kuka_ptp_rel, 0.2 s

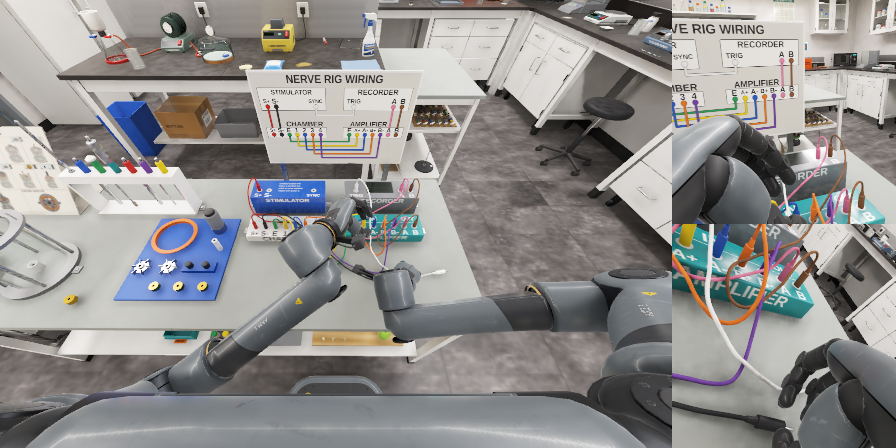R joints 40 58 -93 127 12 -95 136, 400 -171 21, 0 1 -100, 74 -67 -1, 8, tips 17 29 107, 25 64 109, 6 44 75, -13 40 67. L joints 7 19 -49 124 -11 -55 73, 483 -75 209, 23 -62 -75, -96 -3 -28, 27, tips 17 -25 123, 25 -69 124, 6 -68 124, -13 -40 67. Torso joints 713. Base. Head 0 52. Camera 125 0 661, 62 0 -79, 0 -100 0

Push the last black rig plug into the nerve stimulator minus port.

R: PTP_REL {A1 -0.10, A2 0.04, A3 -0.07, A4 -0.12, A5 -0.15, A6 0.15, A7 0.02}
R: GRIP(8.4)
L: PTP_REL {A1 -0.04, A2 0.04, A3 0.02, A4 0.06, A5 0.02, A6 0.02, A7 -0.01}
L: GRIP(27.1)
